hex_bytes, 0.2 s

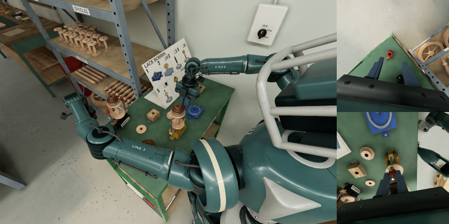R 55 555 531, -16 96 -21, 79 0 -61, 18. L -420 646 474, 1 100 0, 0 0 100, 48. Base. Camera 711, -3 74 67, 100 4 0

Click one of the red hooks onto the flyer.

80D7F584280B7FD801FF380080080080080080090A800800800
